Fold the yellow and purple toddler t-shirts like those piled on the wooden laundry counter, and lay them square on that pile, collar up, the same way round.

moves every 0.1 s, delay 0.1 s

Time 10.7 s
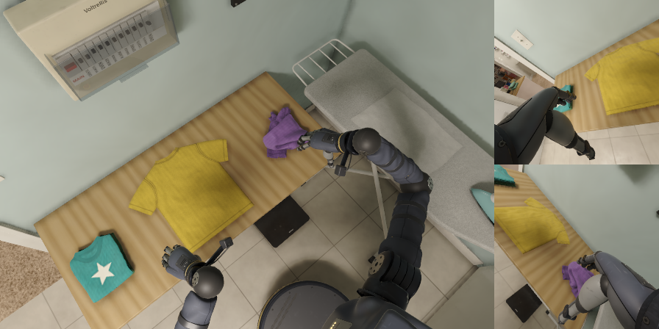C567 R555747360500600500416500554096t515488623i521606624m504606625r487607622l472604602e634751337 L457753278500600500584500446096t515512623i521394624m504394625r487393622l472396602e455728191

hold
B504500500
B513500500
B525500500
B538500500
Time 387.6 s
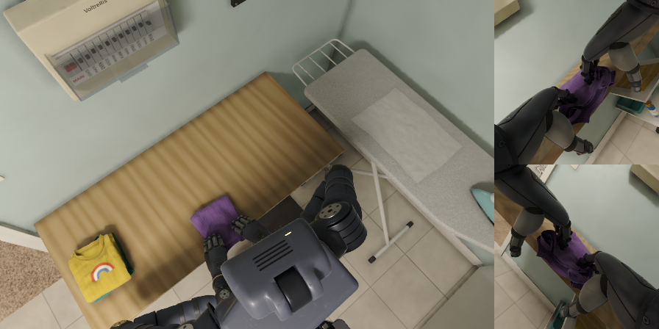C567 R497816310467590528425457549087t515496625i521598625m504599625r488598622l472598606e578768350 L475816295485590540520542412087t515504624i521402625m504402625r487402621l472402605e411767226

R504505493505500503500i500499501m500498500 L505505495505500503500i500501501e507507499
R504505494505500503500m500497500 L505505494505500504500
R504505495505499503500 L504504494505500504500i501502501
R504504495505499503500i500497501 L504504495504500503500m500503500
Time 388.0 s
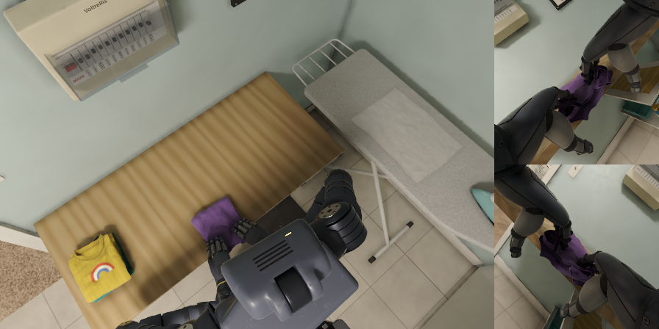C567 R498817308462586535427449546088t515496625i521599625m504599625r488598622l472598606e579772346 L477817292480586547518551416088t515504624i521401625m504402625r487402621l472402605e414770225

R504503495505500503500i500496501m500496500 L504504495504500503500
R504503495504500503500 L503503496504500504500
R503503495504500503500i501496501m501496501 L503503496505500504500i500503500
R503503496505500503500 L502502497505500503500
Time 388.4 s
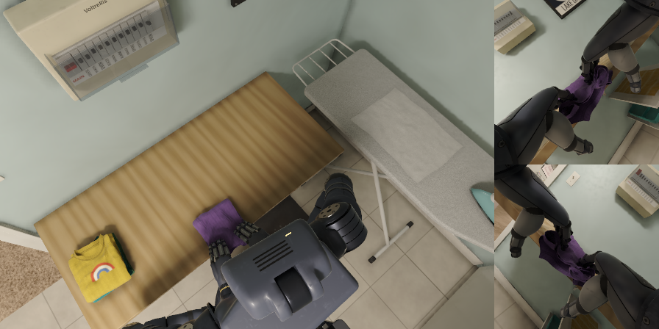C567 R499818306457581540430442542087t515496625i521599625m504598625r488598622l472598606e579774344 L478818291476581553515557419087t515504624i521401625m504402625r487402621l472402605e417773224

R502502498504500502500 L502501498503500502500i500503500
R501501499i500496500 L501501499
Lm499502501
Rm500498500 Lm499501501
hold
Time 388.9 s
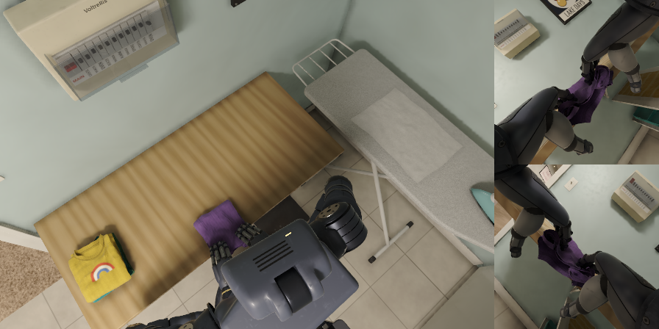C567 R500818305455578544432438539085t515496625i521596625m504597626r488598622l472598606e579775342 L478818290474578557513561422086t515504624i521403625m504404625r487402621l472402605e418774224

hold
Rm500499500 Lm500501500
R500501500500500500500t500502500i500494501m500496500r500497500l500497501 L499501500501500501500t500495500i500505500m500503499r500504500
R499502500503500502500t500504500m500495500r500495500l500496502 L500502501503500502500t500494500i500506500m500504499r500505500l500506503
R498503501506500504500i500494500l500497501 L501503503505500504500t500494500i500506500m500505500r500505500
R498504502507500505500t500504500m500495500r500496500l500497501e502504492 L500503504507500505500i500503500m500501500r500507500l500504502
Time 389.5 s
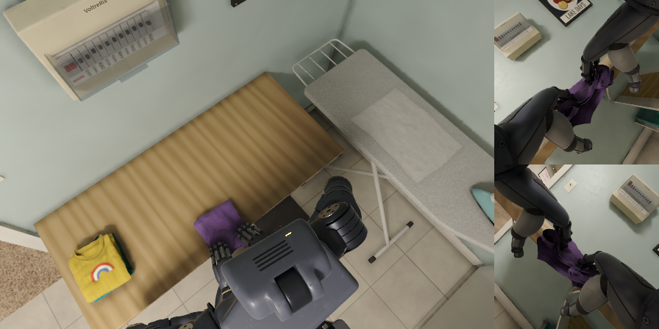C567 R500818306453575547433436537081t515499625i521595626m504594626r488594622l472595607e579775341 L478819291472576559512564424078t515499624i521406625m504406625r487406621l472405607e419775224

R498504502507500505500t500504500e505504491 L500503504508500505500t500490501i500507501m500504501r500507500l500506502
R498503503508500504500t500506501i500496501m500498500r500495500l500498501 L500503504508500505500t500499500i500503500m500503500r500501500l500501500e507505496
R498503503508500504500t500501500i500497501m500498500r500499500l499503499 L499502504507500505500i500502501m501503500e507506493
R497502504508500505500t500505500i500495501r500495500l499499500 L498502504507500506500e506504497
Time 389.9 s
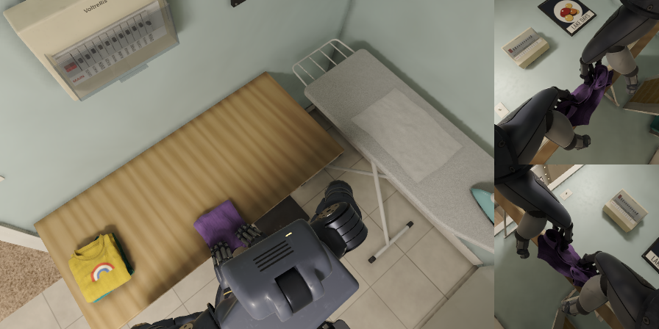C567 R499819307448566555438427529073t515504625i521592625m504592625r488590622l473589609e579777338 L478819292467566567507573432069t515494625i521409625m504409625r487411621l472410609e422777224

R496502505507500505500t500512500i499491500m500496500 L497501505507500506500l500501500e505503501
R496501506507500505500t500519499i499488500m500495500 L496501506507500505500i501502500m500501500e504503501
R496500505508500505500t500495500i500501500m499500500r500504500l500506498e501504495 L496500505507500505500e504503498
R496500505508500505500m500502500l500507498e503504493 L496499505508500505500m499500500e505503497
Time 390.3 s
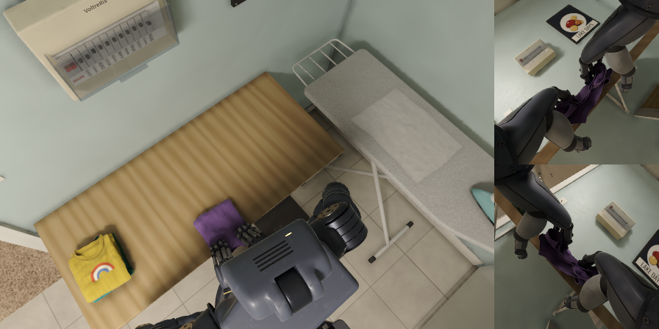C567 R497819309443555561444419520054t515518625i521586626m504588625r488586622l473585610e577779337 L476819295461555574500580440071t515496624i521410626m504410625r487409621l472410608e424778223

R496500505507500505500i500505500l499507498e502503494 L497499505508500505500m500499500e505503497
R497499503504500503500t500495499i500503499e501502496 L498500503i499499500e503502498
L499500501501500501500
R500500500i500500499
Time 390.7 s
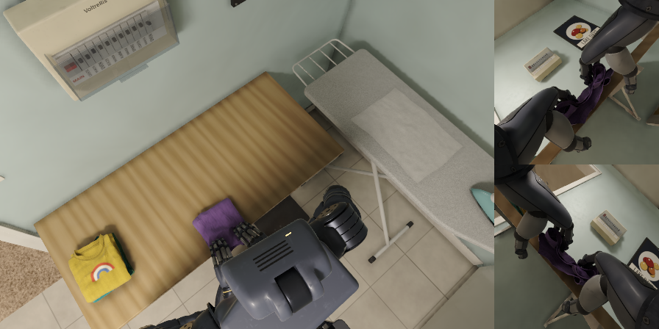C567 R496818311440546566449415514072t515504625i521591625m504590625r488591622l472592608e578780335 L475818296459546578496585447072t515496624i521410626m504410625r487409621l472410608e426780222

Ri500499500
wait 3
R500500502500499500500t500505500i500493500m500495500r500495500l500495501 L501500501t500494500i500504500m500505500r500505500l500508501
R501500503500498500500 L503500502500499500500
R501500503t500505500i500494500m500495500r500495500l500494501 L503501502t500494500m500505500r500505500l500507501
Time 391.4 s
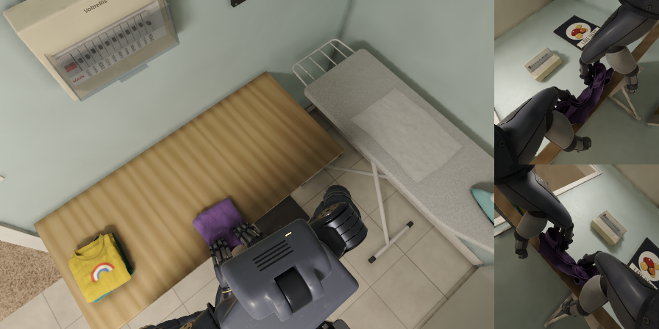C567 R496818311440546565449415513070t515505624i521589625m504590625r488590622l472591609e578780335 L475818296459546578496585447070t515495624i521411626m504410625r487410621l472412609e426780222

R500500501t500505500i500494500m500495500r500495500l500495500 L502500501500499500500t500495500i500504500m500505500r500505500l500505500
Rt500504500i500494500m500495500r500495500l500495500 L501499500t500495500i500504500m500505500r500505500l500504500
R500499499t500504500m500495500r500495500l500496500 L501498499t500496500i500504500m500505500r500505500l500504500
R501498498t500504500i500495500m500495500r500495500l500495500 L501497499t500496500i500504500m500505500r500505500l500504500
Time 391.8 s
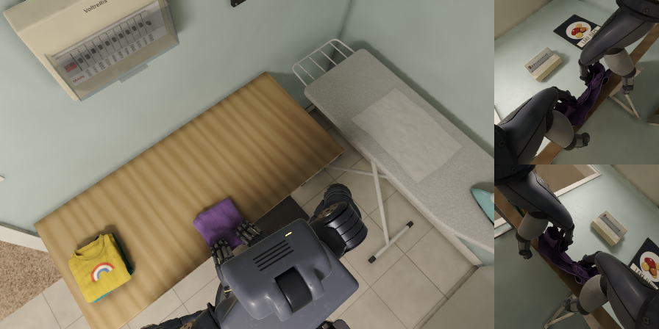C567 R496818311439546564449415513057t515511624i521583625m504583626r488583622l472583609e579779336 L476818297457546578496585447057t515488624i521416626m504417625r487417621l473421609e427780222

R501497498t500504500i500495500m500495500r500495500l500495500 L501497499t500496500i500505500m500505500r500505500l500504500
R501497499t500504500i500495500m500495500r500495500l500496500 L501498499t500496500m500505500r500505500l500504500
R501498499t500504500i500495500m500494500r500495500l500495500 L501498499t500496500i500505500m500505500r500505500l500505500
R501498499t500504500i500495500m500494500r500495500l500495500 L501497499t500496500i500505500m500505500r500505500l500505500
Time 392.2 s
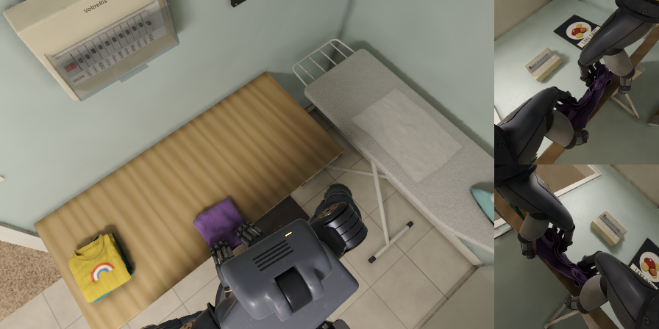C567 R496817311439546564449415513047t515515624i521578625m504577626r488577622l472577609e579779336 L476817297457546578496585447047t515483624i521420626m504423625r487423621l472426609e427780222

R501497499t500504500i500495500m500494500r500495500l500495500 L501497499t500496500i500506500m500505500r500505500l500505500
R501497499t500504500i500495500m500494500r500495500l500495500 L501497499t500496500i500506500m500505500r500505500l500505500
R501497499t500504500i500495500m500494499r500495500l500495500 L501497499t500496500i500506500m500505500r500505500l500505500
R501497499t500504500i500495500m500494499r500495500l500495500 L500497499t500496500i500506500m500505500r500505500l500505500
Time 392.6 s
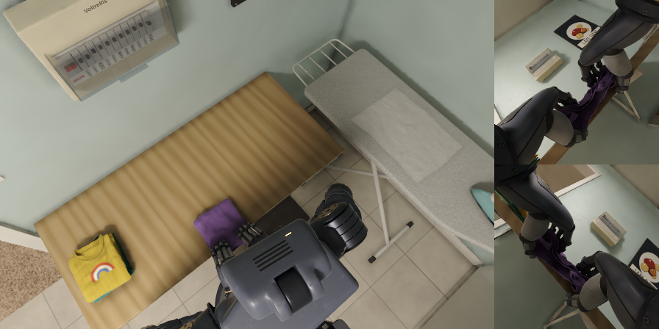C567 R496816310439546564449415513037t515520624i521574625m504570626r488571622l472571609e579779336 L477816296457546578496585447037t515479624i521426626m504428626r487429621l472432609e427780222

R501497499t499504500i500495500m500494500r500495500l500495500 L500498499t500496500i500506500m500506500r500505500l500505500
R500497499t499505500i500495500m500495500r500495500l500494500 L501498499t500496500i500507500m500506500r500505500l500506500
R500497499t500505500i500494500m500495500r500495500l501494500 L501497499t500496500i500507499m500506499r500505500l500506500
R501497499t500505500i500494500m500494500r500495500l501494500 L501496499t500496500i500508499m500506499r500505500l500506500
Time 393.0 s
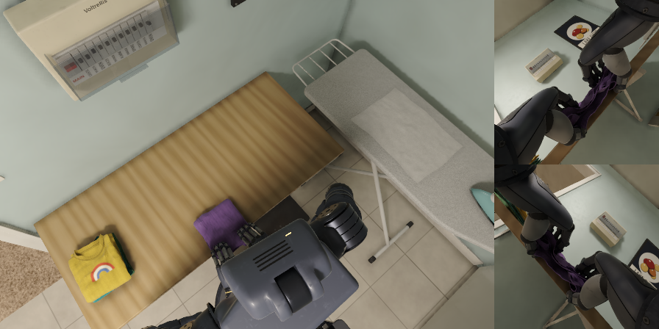C567 R497815310439546564449415513026t515525624i521568626m504564626r488564622l472565609e580778336 L477815296457546578496585447026t515474624i521433626m504435626r487436622l472438609e427780221

R501497499t500505500i500494500m500494500r500495500l500494500 L501496499t499495500i500507500m500506500r500505500l500506500
R501496499t500505500i500493500m500494500r500495500l500495500 L501497499t499495500r500505500l500506500
R501496499t500505500i500493500m500494500r500495500l500495500 L501497499t500495500i500506500m500505500r500505500l500506500
R501497499t500505500i500493499m500494499r500495500l500494500 L501496499t500495500i500508499m500506499r500505500l500505500
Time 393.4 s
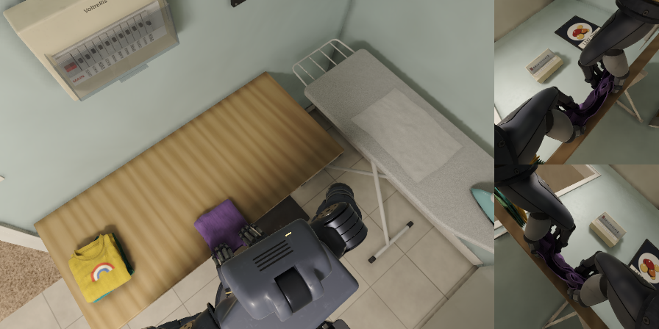C567 R497813310439546564449415513014t515531625i521562626m504558626r488558622l472557609e580778336 L477813296457546578496585447014t515469624i521440626m504441626r487442622l472446610e426780221

R501497499t500506500i500492499m500493499r500495500l500494500 L500496499t500495500i500508499m500506499r500505500
R501496499t500506499i500493499m500493499r500494500l500495500 L500497499t500494500i500508499m500506500r500505500
R500497499t500508499i500493499m500493499r500494500 L500497499t500493500i500508499m500505500r500505500
Rt500503499i500492499r500495500 Lt500496499i500508498m500506499r500505500
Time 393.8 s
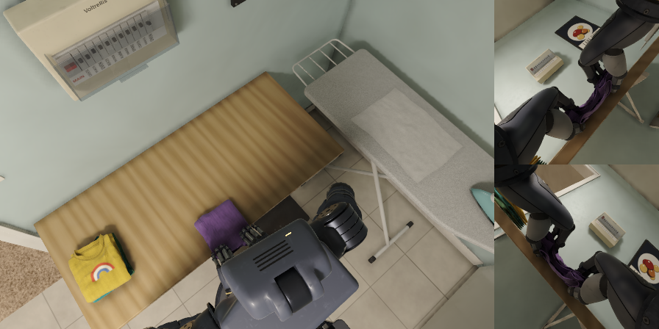C567 R497812309439546564449415513006t515533625i521556626m504553627r488552622l472550610e581778336 L478812295458547578496585447006t515467625i521445627m504446626r487448622l472451610e426780221

R500500500i500492498m500496498 Lt501489497i500508498m500504498
Rt501518494i499490496m500493496 Lt502475492i498515495m500508496
Rt503531488i498485493m501490494 Lt504463484i497520491m501511494
Rt505540481i497480490m501488493 Lt505461481i497523489m501512493
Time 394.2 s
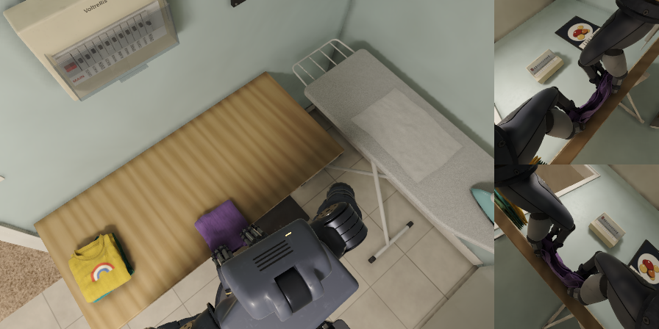C567 R497811309439546564449415513005t515532625i522553626m504551627r488548622l472549610e581778336 L478811295457546578496585447004t515466626i521447626m504447627r487452622l472451610e426779221

Rt505538482m502487493 Lm501513493
Rr500499499 Li496523490
hold
hold
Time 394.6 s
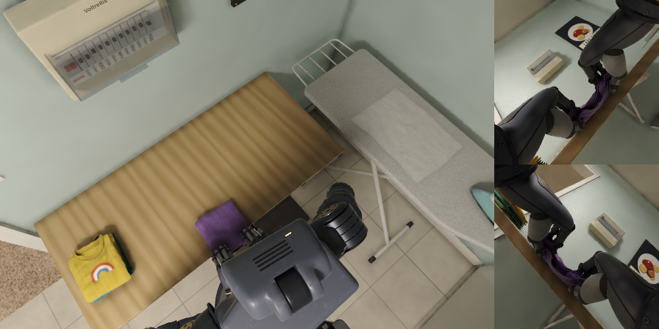C567 R497811309439546565449415513003t516535625i523554626m504552627r488547622l472549610e581778336 L478811295457546578496585447003t515464625i522447627m503446627r487452622l472451610e426779221

hold
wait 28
R500498500 L500498500
R500491500e498491501 L500491500e500491502
R500483500e498482501 L500483500e500482502
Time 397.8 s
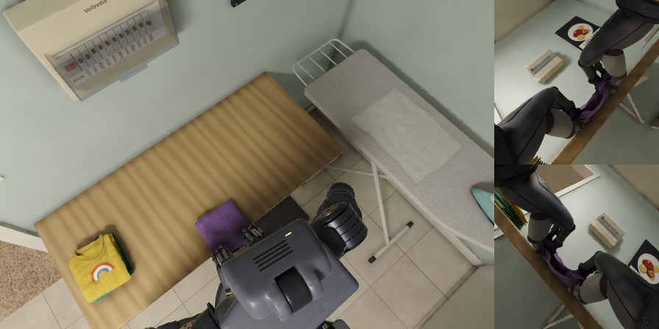C567 R497811309439546565449415513003t516535625i523554626m505552627r488547622l472549610e581778336 L478811295457546578496585447003t515465625i522448626m502446627r487452622l472451610e426779221

R500477500e499478500 L500478500e500478501
R501477500e501479500 L500477499e500479499
R500480500e500480500 L500480499e500480500
R500487500e499484499 L500487500e502484501
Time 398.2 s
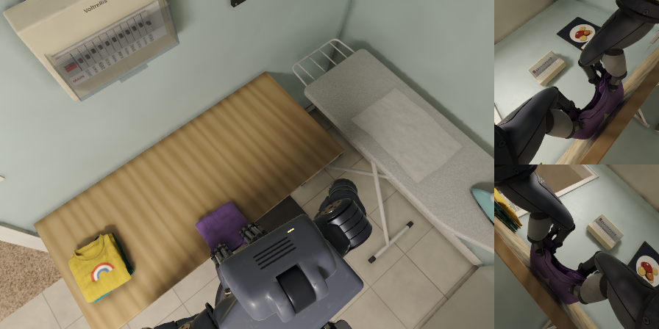C567 R497801309439546564449415513003t516536625i523554626m505553628r488547622l472549610e581769337 L478801295457546578496585447003t515465625i522448626m502446627r487452622l472451610e426771221

hold
R500499500
hold
R500499500
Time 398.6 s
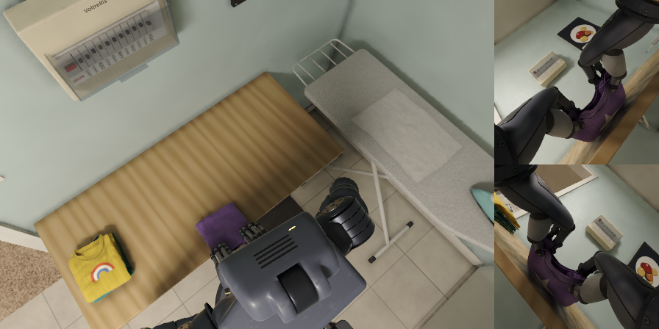C567 R497799309439546564449415513003t516536625i523554626m505553628r488547622l472549610e581765337 L478799295458547578496585447003t515465625i522448626m502446627r487452622l472451610e426767221

hold
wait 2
R497495504497500497500 L497494504496500497500
R494489508492500494500 L493489508492500495500
R491486512490500493500 L490486511491500493500
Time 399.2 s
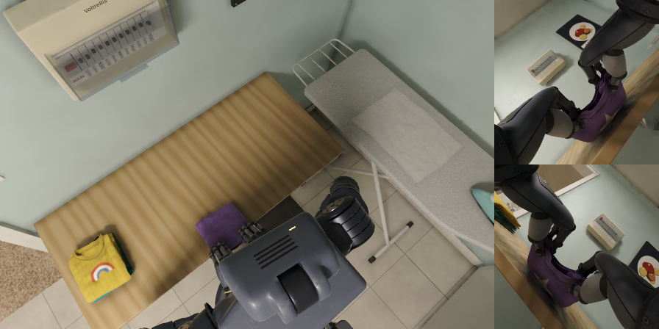C567 R496798310441550563446417516003t516536625i523554626m505553628r488547622l472549610e581765337 L477797296459551576499583444003t515465625i522448626m502446627r487452622l472451610e425766221

R490485513490500493500 L489485513490500493500
R489484514491500493500 L489484514490500493500
R488483515491500493500 L488483515491500493500
R486482518490500494500e497486518 L485482518491500493500e483485508
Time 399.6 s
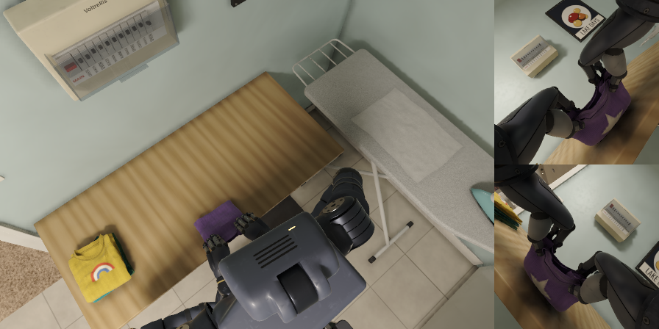C567 R492792316447565555438427527003t516535625i523554626m505553627r488547622l472549610e583760343 L473792301465565567507573432003t515465625i522448626m502446627r487452622l472451610e419762221

R484481520490500494500e494485519 L483480520491500494500t505462481e481483510
R482480522491500494500e493485519 L482479522491501494500e482482511
R481479523492500493500 L481480522491500494500e482481511
R481479523492500493500 L481480522491500494500e483480512
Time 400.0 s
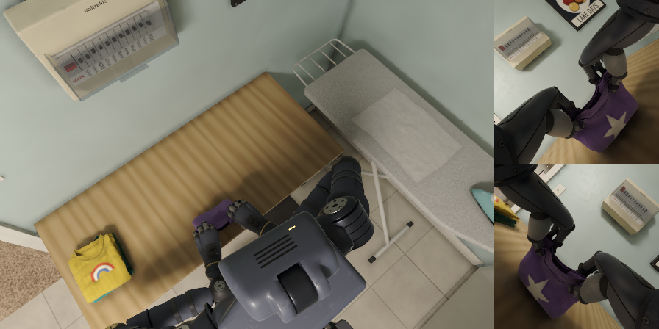C567 R485784324454577544431437537003t516535625i523554626m505553627r488547622l472549610e581754351 L465784310472577558513562423003t515465625i522448626m502446627r487452622l472451610e411755225

R481480522491500494500 L481480522491500493500e483479513
R482481521490501494500 L481481522491500493500e483478514
R482482521490501493500 L481482522490501493500
R482483521490500493500 L482483521490501493500
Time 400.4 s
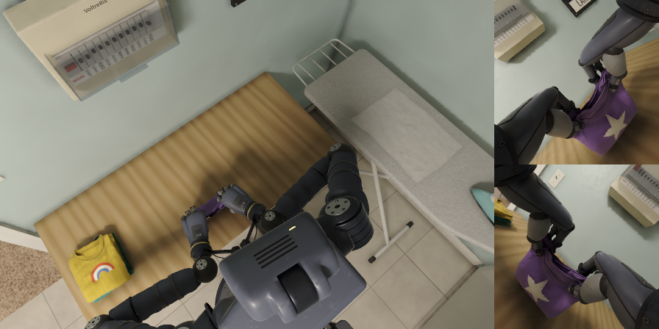C567 R477776333462586533426450545003t516535625i523554626m505553627r488547622l472549610e576747359 L457776319481586547519550415003t515465625i522448626m502447627r487452622l472451610e404746230

R483483520490500493500 L482484519490501493500
R484483518490501493500 L483484518490501493500
R485483516490501493500 L484483517490501494500
R486482514490501493500i496480491e484480513 L485482515490501494500
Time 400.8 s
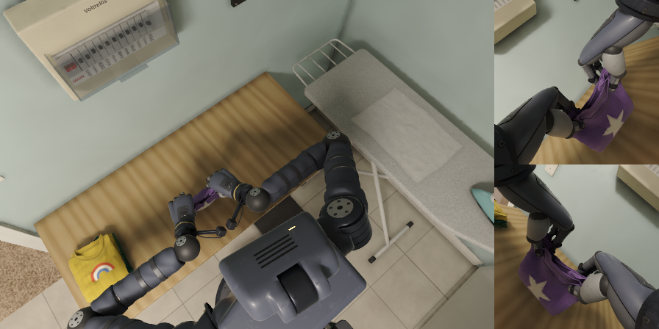C567 R470769341472594520422465552003t516535625i523554626m505552627r488547622l472549610e570739365 L450769327491594533521535409003t515465625i522448626m502447627r487452622l472451610e398735235

R487481513490502493500e484480512 L487481513490501493500
R489480512490502493500e484481510 L487480512490501493500
R490479510490501493500 L488479511490501493500
R490478509490501494500 L489478510490502493500e495474511
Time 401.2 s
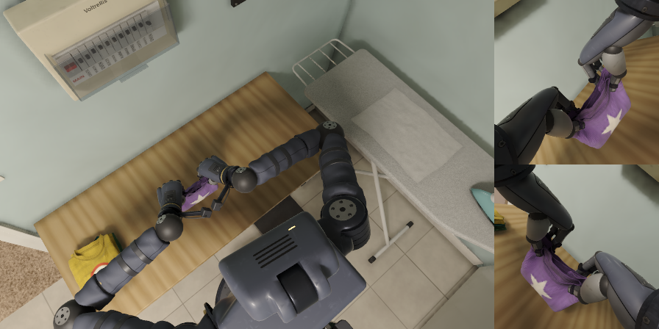C567 R465761346482598507420481558003t516535625i524553626m505552627r488547622l472549610e563731370 L445761332500598519523519404003t515465625i522448626m502447627r487452622l472451610e394725240

R491479507491502494500 L490479509490502494500e495474510
R495487503495501496500 L494486505e498485507
R499495501 L499495501498500499500
hold
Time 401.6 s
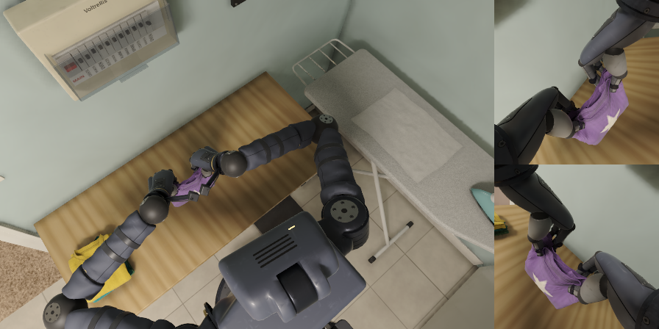C567 R462754348489599497421493560003t516535625i524553626m505552627r488547622l472549610e557725373 L442754335508599509522507403003t515465625i522448626m502447627r487452622l472451610e392716244

hold
hold
R500501500499500500500
hold
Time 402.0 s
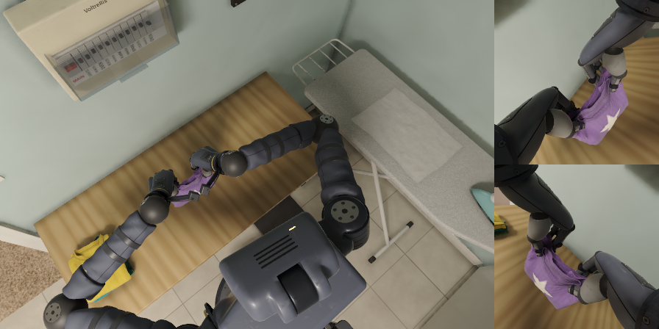C567 R462754348489599497421493560003t516535625i524553626m505552627r488547622l472549610e557725373 L442753335508599509522507403003t515465625i522448626m502447627r487452622l472451610e392716244

hold
hold
hold
B500500508
B500500522
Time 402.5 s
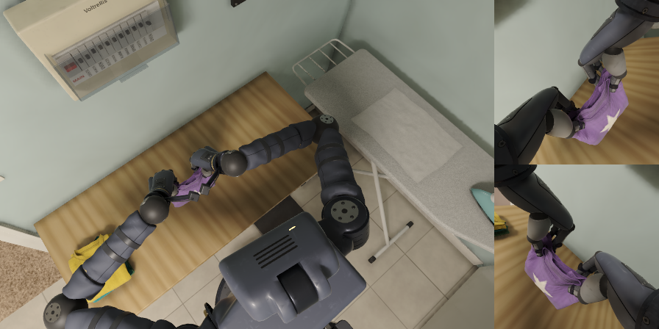C567 R462754348489599496421493560003t516535625i524553626m505552627r488547622l472549610e558725373 L442754335508599509522507403003t515465625i522448626m502447627r487452622l472451610e392716244

R499500499 L499500499 B500500540
R498499498 L497500498 B500500553
B500500563
R499499498 L499500498 B500500568
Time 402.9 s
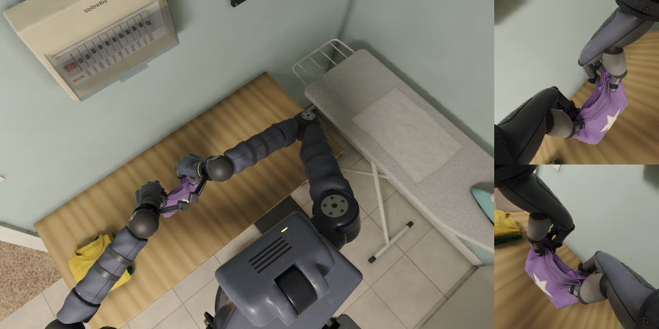C567 R450754339489599495414493550003t516535625i524553626m505552627r488547622l472549610e544725375 L431754324506599509534507406003t515465625i522449626m502447627r487452622l472451610e393716230

R500500499 B500500568
B500500562
B500500553
B500500541
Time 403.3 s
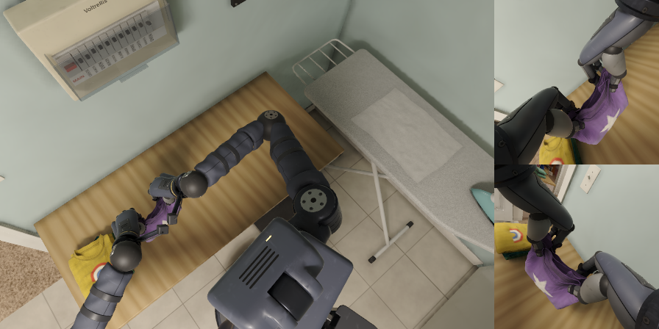C567 R433754322491599493405493532003t517535625i524553626m505552627r488547622l472549610e518725376 L417754303505599511552507415003t514465625i522449626m502447627r487452622l472451610e399716204

B500500525
B502500509
R502499503 L501499502 B512500500
R501500503 L501500503 B528500498
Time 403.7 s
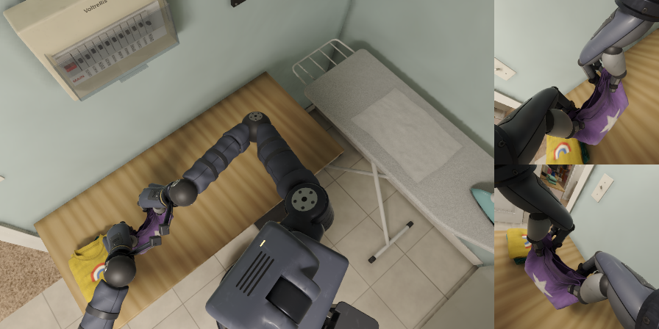C567 R428753316491599492404493526003t517535625i524553626m505552627r488547622l472549610e506725375 L414753296504599511557507418003t514465625i522449626m502447627r487452622l472451610e403716193

B542500499
L493504503 B549500500
B548500500
B539500500
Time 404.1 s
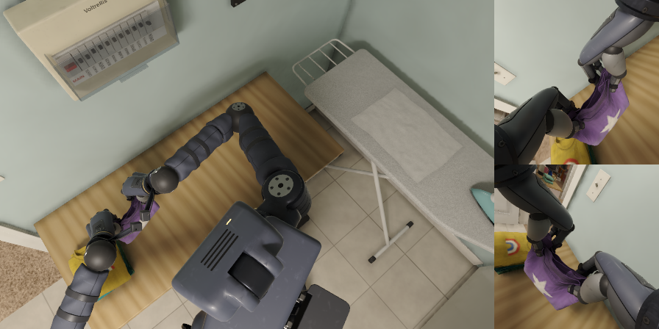C567 R411754326491599492404493526003t517535625i524553626m505552627r488547622l472549610e493725383 L397754306504599511557507418003t514465625i522449626m502447627r487452622l472451610e389716202

B523500500
hold
hold
hold
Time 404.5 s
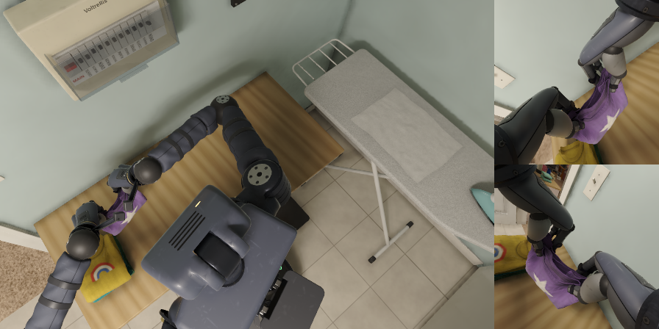C567 R403754331492599492404494526003t517535625i524553626m505552627r488547622l472549610e484725389 L389754311504599510557506418003t514465625i522449626m502447627r487452622l472451610e379716207

hold
hold
hold
hold
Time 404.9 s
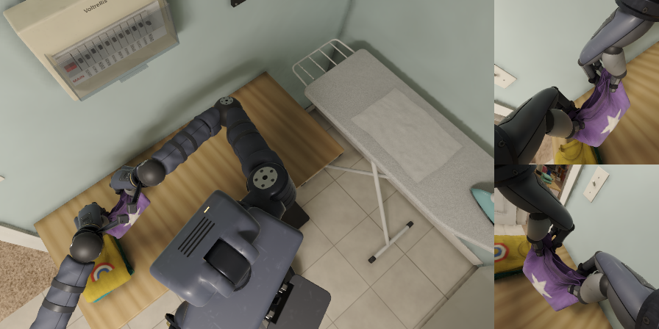C567 R404754330491599492404493526003t517535625i524553626m505552627r488547622l472549610e484725388 L391754310504599511557507418003t514465625i522449626m502447627r487452622l472451610e380716207

hold
hold
hold
hold
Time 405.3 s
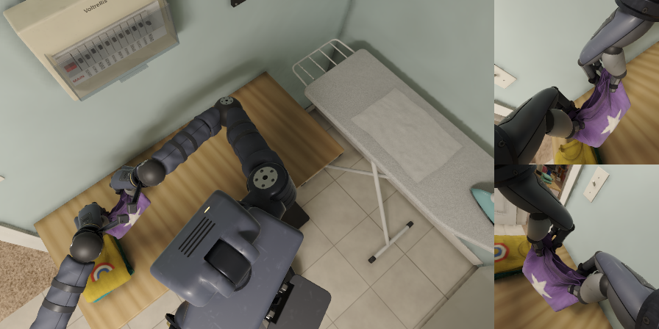C567 R405753330491599492404493526003t517535625i524553626m505552627r488547622l472549610e484725388 L391753310504599511557507418003t514465625i522449626m502447627r487452622l472451610e380716207

hold
hold
hold
hold
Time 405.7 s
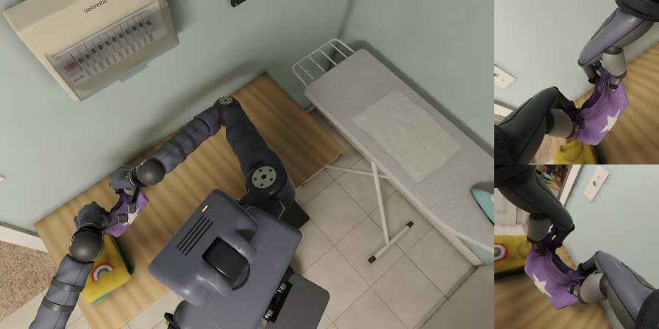C567 R405754330491599492404493526003t517535625i524553626m505552627r488547622l472549610e484725388 L391754310504599511557507418003t514465625i522449626m502447627r487452622l472451610e380716207

hold
hold
hold
hold
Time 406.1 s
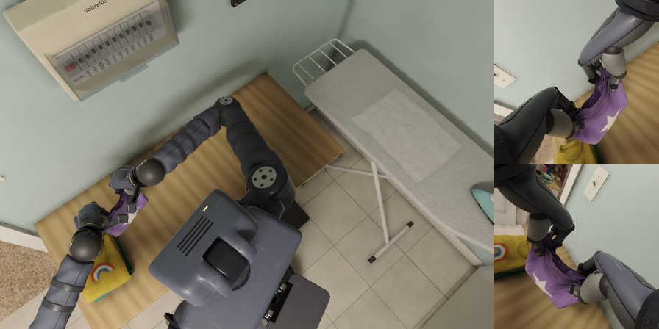C567 R405754330491599492404493526003t517535625i524553626m505552627r488547622l472549610e484725388 L391754310504599511557507418003t514465625i522449626m502447627r487452622l472451610e380716207

hold
hold
hold
hold
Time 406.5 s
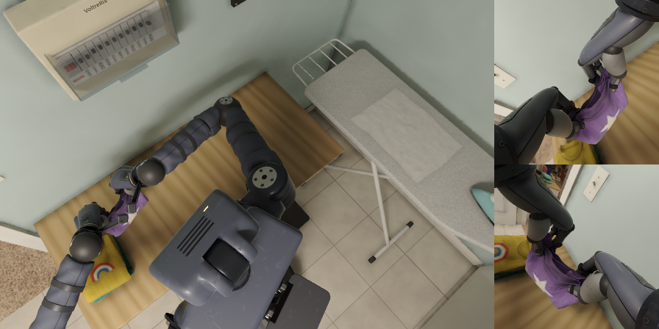C567 R405754330491599492404493526003t517535625i524553626m505552627r488547622l472549610e484725388 L391754310504599511557507418003t514465625i522449626m502447627r487452622l472451610e380716207

hold
hold
hold
hold
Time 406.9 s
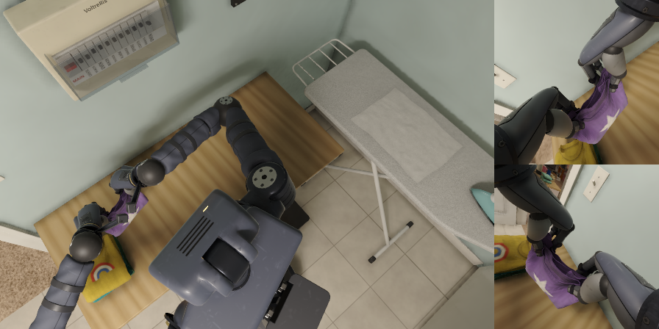C567 R405754330491599492404493526003t517535625i524553626m505552627r488547622l472549610e484725388 L391754310504599511557507418003t514465625i522449626m502447627r487452622l472451610e380716207

hold
R495496488499502499500 L493496490499502499500
R490493477498505497500 L487493480498505498500
R487492471498506497500 L483492475498506497500
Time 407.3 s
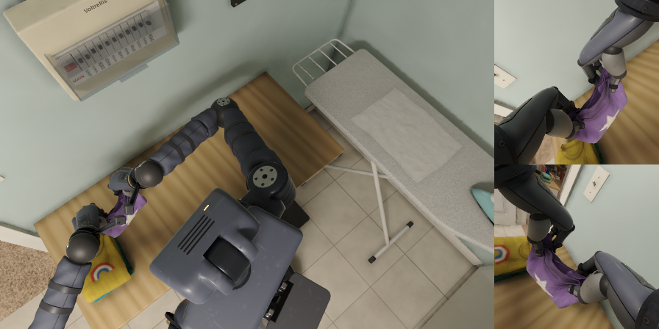C567 R404753327492599491404495528003t517535625i524553626m505552627r488547622l472549610e482725387 L389753308505599509555505417003t514465625i522449626m502447627r487452622l472451610e380715205

R487492470498506497500 L483493474498506496500
R489493471498506497500 L485494475497506496500
R491494472497506497500 L487494476497506497500
R492496471497506497500e471497476 L488496475497505497500
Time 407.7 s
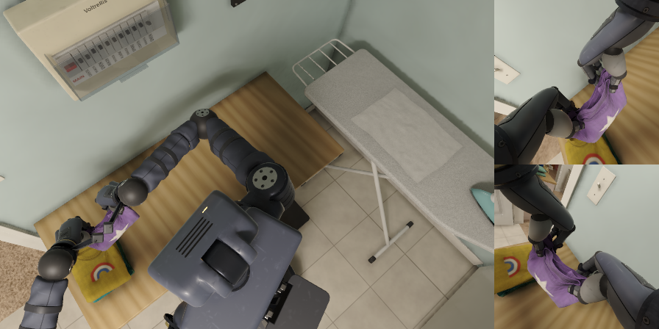C567 R398750314496599489407500537003t517535625i524553626m505552627r488547622l472549610e467725378 L382750296511599505547500412003t514465625i522449626m502447627r487452622l472451610e382711193

R491497470497506497500 L488497474497505497500
R491498469497505497500e475494476 L488498473497506497500
R492499470497505497500e477486480 L488499473497506497500
R493500471497505497500e478479482 L489500473496505497500
